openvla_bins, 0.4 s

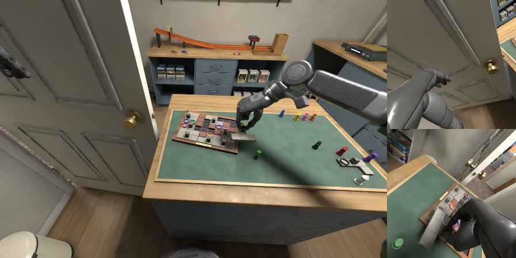R 188 -8 539, -1 72 69, -100 -6 5, 3, tips 15 34 124, 16 59 125, 7 45 63, -10 41 57, -22 41 51. L -374 -84 278, -1 71 70, 14 70 -70, 96, tips 15 12 123, 21 -106 124, 4 -106 125, -13 -107 122, -28 -104 102. Base. Camera 1330, 1 -71 -70

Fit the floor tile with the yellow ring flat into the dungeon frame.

66 99 157 128 142 143 0 128 128 128 128 128 128 128 128 128 127 129 127 128 128 128 127 128 128 128 128 128 255 128 128 128 128 128 128 128 128 128 128 128 128 128 128 128 128 128 128
